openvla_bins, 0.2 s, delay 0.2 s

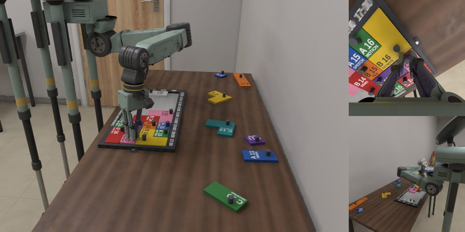R -133 55 963, -6 91 40, -72 24 -65, 12. Base. Camera 517, 1 -90 -44

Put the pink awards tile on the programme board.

128 128 128 128 128 128 59 128 128 128
